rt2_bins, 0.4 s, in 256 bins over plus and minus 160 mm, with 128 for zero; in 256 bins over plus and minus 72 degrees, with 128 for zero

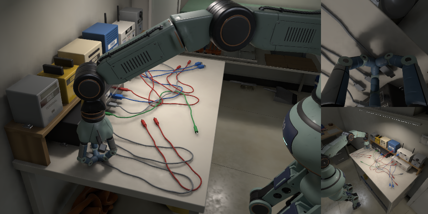R 623 277 0, 0 0 -100, 99 13 0, 0, tips 0 -4 133, 9 6 131, -5 4 133. Base. Camera 324 812 565, 19 -82 -54, -97 -25 4

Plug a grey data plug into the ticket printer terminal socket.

0 126 128 134 128 128 128 245 128 127 128 128 128 128 128 128 128 128 128 128
